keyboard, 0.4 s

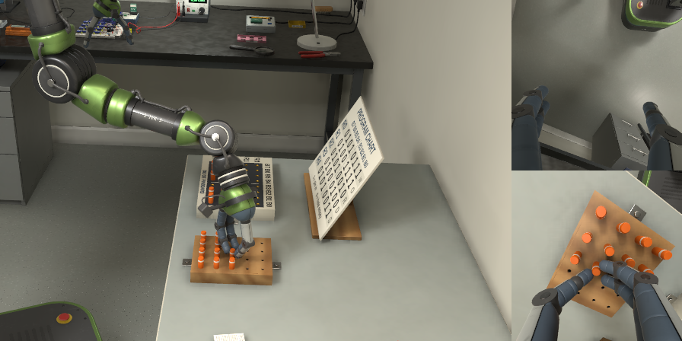R -1 843 1222, 0 100 0, -59 0 81, 9, tips 0 -13 145, 12 12 147, -12 13 146. L -453 756 2269, 0 100 0, -91 0 -41, 126, tips 0 75 145, 12 -74 147, -12 -74 147. Base. Camera 895, 2 47 88, 100 -5 0

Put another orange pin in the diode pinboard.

R> r10 x9 thumb 0 6 -2 index 0 -5 -1 middle 0 -4 -1
